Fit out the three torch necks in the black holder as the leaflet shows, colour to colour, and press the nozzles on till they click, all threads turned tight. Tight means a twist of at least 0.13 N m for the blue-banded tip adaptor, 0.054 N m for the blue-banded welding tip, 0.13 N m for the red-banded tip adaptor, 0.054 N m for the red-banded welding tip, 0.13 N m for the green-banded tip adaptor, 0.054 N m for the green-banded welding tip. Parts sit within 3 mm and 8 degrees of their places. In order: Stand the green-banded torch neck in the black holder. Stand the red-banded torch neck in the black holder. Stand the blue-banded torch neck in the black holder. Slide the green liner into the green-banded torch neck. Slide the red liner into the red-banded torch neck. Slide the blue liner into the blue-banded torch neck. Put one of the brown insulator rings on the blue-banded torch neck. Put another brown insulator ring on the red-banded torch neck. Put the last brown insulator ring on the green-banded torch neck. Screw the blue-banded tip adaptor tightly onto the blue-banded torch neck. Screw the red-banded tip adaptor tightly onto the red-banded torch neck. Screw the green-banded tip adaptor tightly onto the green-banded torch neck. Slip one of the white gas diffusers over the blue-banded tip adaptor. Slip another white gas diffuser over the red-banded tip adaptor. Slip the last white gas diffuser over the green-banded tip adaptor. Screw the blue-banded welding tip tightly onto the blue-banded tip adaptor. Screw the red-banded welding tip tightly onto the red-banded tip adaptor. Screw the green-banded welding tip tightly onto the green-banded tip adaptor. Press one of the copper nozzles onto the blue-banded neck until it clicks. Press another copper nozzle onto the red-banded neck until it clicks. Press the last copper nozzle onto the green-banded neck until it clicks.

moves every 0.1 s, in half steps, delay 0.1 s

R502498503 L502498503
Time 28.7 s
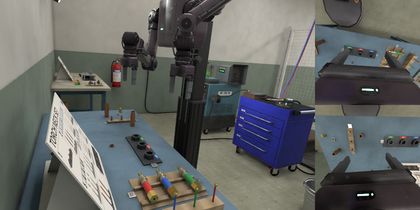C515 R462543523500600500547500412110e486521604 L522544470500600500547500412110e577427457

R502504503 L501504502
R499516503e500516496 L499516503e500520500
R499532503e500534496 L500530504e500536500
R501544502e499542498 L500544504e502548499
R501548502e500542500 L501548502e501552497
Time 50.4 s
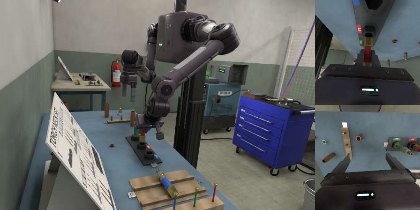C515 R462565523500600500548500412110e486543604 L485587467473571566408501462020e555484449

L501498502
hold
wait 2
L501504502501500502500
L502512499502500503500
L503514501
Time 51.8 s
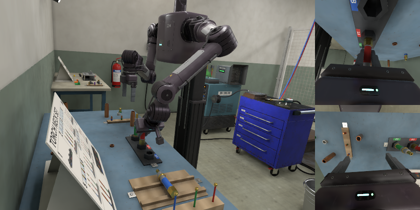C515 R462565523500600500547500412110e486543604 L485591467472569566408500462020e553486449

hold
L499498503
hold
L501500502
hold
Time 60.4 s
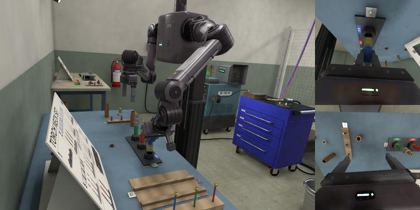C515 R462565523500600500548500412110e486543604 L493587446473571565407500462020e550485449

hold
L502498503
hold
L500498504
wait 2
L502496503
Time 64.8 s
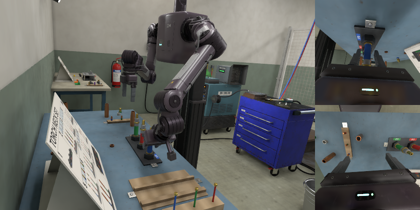C515 R462565523500600500547500412110e486543604 L494592443473569567407500462040e544489450

L509426485
L504410495
L503414501
L503430505
L502450506
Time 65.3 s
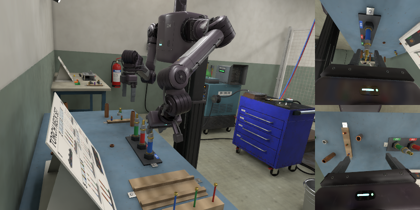C515 R462565523500600500547500412110e486543604 L497572438472569566408500462040e550477448

L500468504
L500484504
hold
hold
B500501500
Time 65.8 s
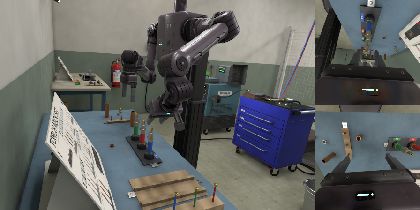C515 R462565523500600500547500412110e486543604 L497565438473569567407500462040e552474448

B503506504
B509517511
B514529519
B518538524
B521544528
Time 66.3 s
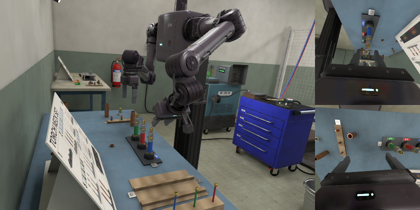C515 R465565511500600500551500414110e486543595 L503564428470569565409500458040e556474440

B521546529
B520544528
B517537524
B513528518
B508517511
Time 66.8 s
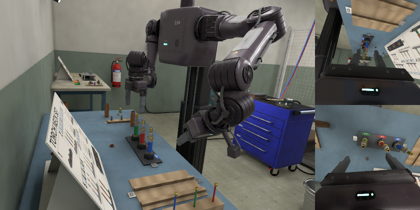C515 R475565477500600501560501420110e487543564 L522565398463569563414500449040e574474417

hold
hold
hold
hold
hold
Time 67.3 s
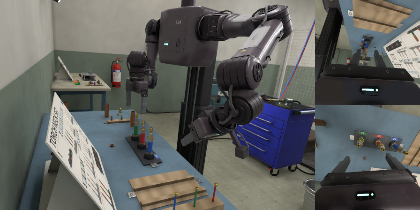C515 R476565475500600500561500420110e487543558 L523564396463569562414500448040e578474413

hold
hold
hold
hold
hold
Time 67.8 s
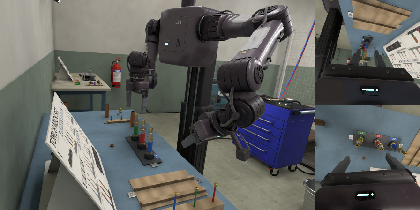C515 R476565474500600500561500420110e487543558 L523565395463569562414500448040e577474413

L502506477482506490486
L506516446463514479500
L508520419443522470500
L509520402429526467500
L507514406432524472500
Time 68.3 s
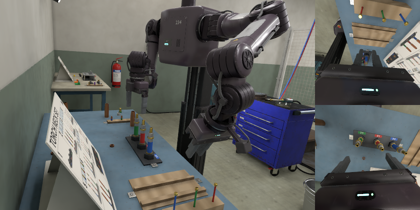C515 R476565474500600500561500420110e487543558 L525569381482590539409500460026e574471413

L506508420443520477500
L505506445458514486500
L503502467473508491500
L502500485485504495500
hold
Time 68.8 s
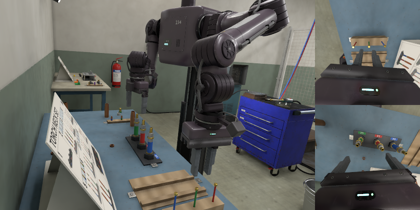C515 R476565474500600500561500420110e487543558 L526571365500600501404500473026e573469412

hold
hold
hold
L499514503
L497532502
L495540503
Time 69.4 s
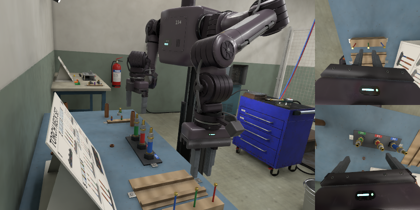C515 R476565474500600500561500420110e487543558 L525572364500600500404500473026e572469412

L496538500
L498528501
L500518504500500500474
hold
hold
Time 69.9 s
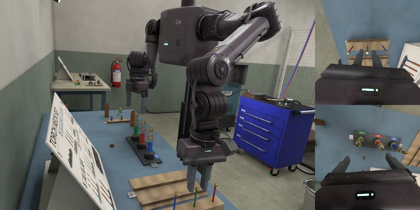C515 R476565474500600500561500420110e487543558 L524582364500600500404500473026e568473412

hold
hold
hold
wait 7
R499498503
R496496498498500504500
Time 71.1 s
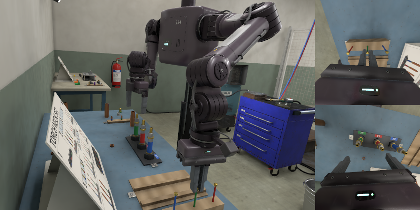C515 R476565474500600500561500420110e487543558 L524582364500600500404500473008e568473412

R488494489494498509500
R480490480490496514500
R472482470485494521500
R466478462481492526500
R464472454478488528500e454488491
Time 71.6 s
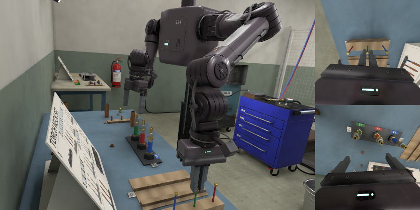C515 R472562469489599493563501422110e481542557 L524582364500600500404500473008e568473412

R462466448475486532500e449484490
R464460443470482535500e437480490
R466458439468478535500
R473456439468474532500
R478458443470470531500
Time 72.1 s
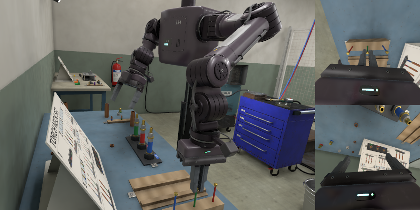C515 R461553453463586466573505432110e465537556 L524582364500600500404500473008e568473412

R483464451473468529500e418448498
R487472461478464526500e417440500
R487486473485462521500e418432505
R484500489492462517500e422426512
R477514508500464512500e428420517
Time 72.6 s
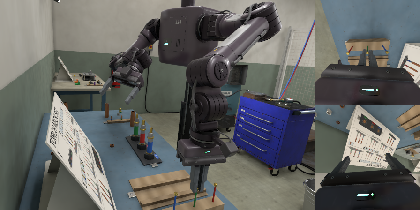C515 R457545440459564436589514456110e441521556 L524582364500600500404500473008e568473412

R465526527509468506500e434416523
R451534545515474502500e442412528
R436538567522482498500e449408532
R424536586529490493500e457408537
R415532601533500489500e467410538
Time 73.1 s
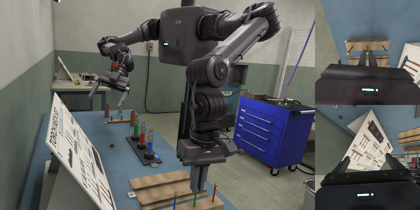C515 R445553449473569433596521483110e424497564 L524582364500600500404500473008e568473412

R410524616536508486500e475414542
R409514626535516485500e482416547
R415504632534522483500e493424545
R426494634533528481500e497434544
R440488633530532481500e502442541
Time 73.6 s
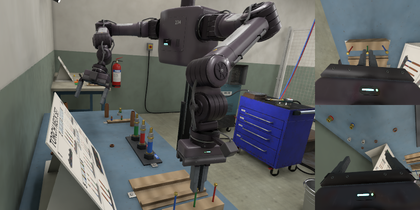C515 R421559481480589460597513480110e418474578 L524582364500600500404500473008e568473412

R452482625529534482500e506448539
R464476615524534482500e508458535 L501498502
R475476603520534483500e509466537
R485478592518532484500e509474530
R492478576515528486500e508478521
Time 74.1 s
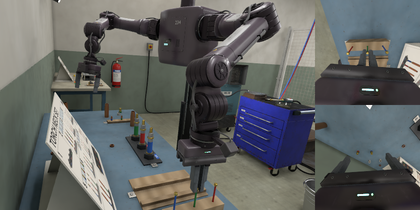C515 R409554514489599488588504452110e420461592 L524582364500600500404500473008e568473412

R496482562511522488500e507482519
R499484548508518490500e506486513
R502488537506514491500e504492507
R501494523504510495500e502494503
R500496512
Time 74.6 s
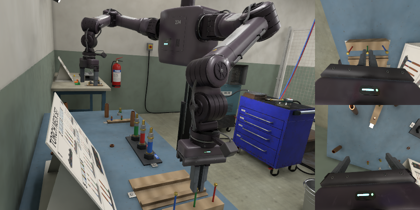C515 R408549530499600499576500435110e422456599 L524582364500600500404500473008e568473412

R502498503
hold
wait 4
R502498503
hold
hold
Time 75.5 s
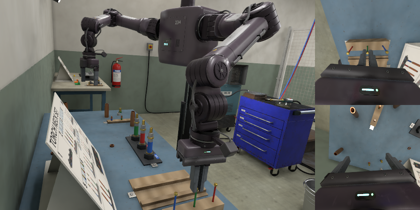C515 R408549531500600500575500433110e423456600 L524582364500600500404500473008e568473412

R499498503500500500460 L501494502
R499498503500500500460 L501474502
R501500502500500500460 L500450504
R502500503500500500460 L500434504
R502498503500500500460 L500430507501502502500
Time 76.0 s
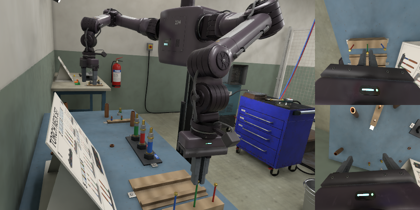C515 R408549531500600500575500433084e423456600 L524575364500600500404500473008e570471412

R502498503500500500460 L492436524500510500500
R501500502500500500466 L483448548500522500500
R499500503 L469454579500534500500
L459456604502540499500
L455458616502544499500
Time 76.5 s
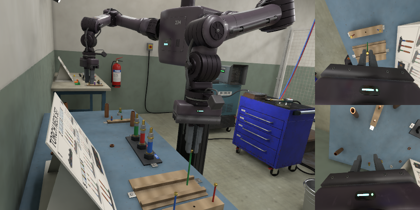C515 R408549531500600501575500433036e423456599 L519560377500600500400500493008e579466414

L455460619500546500500
L455464619500546500500e489484498
L455466619502546499500e472480494
L455466619502546499500e460476492
L455464619503546501500e449464494
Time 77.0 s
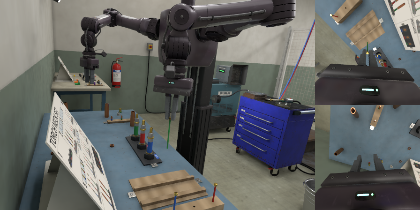C515 R408549531500600500575500433036e423456599 L507549409500600499407500537008e579462414

L453464620503546501500e432450498
L453464620502546499500e420446501
L455464619502544499500e414446507
L455464619503544501500e409442517
L455464619503546501500e405448525
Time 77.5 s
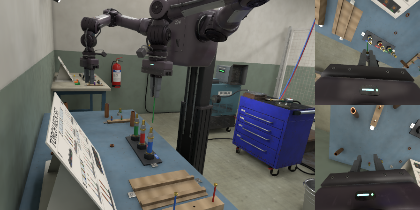C515 R408549531500600500575500433036e423456599 L494540442500600500431500573008e561450414

L455466619500546500500e401458530
L455470616500546500500e397464539
L455474616503544501500e401470546
L460490606503540501500
L467510590501534502500
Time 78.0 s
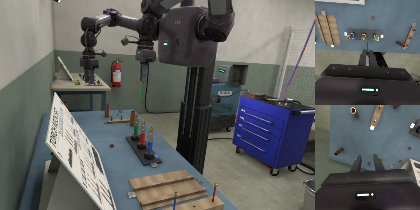C515 R408549531500600500575500433036e423456599 L481532474500600500468501595008e534437424

L477534562501530502500
L488548534502526499500
L497544514503518501500
L502530503501510502500
L504514500
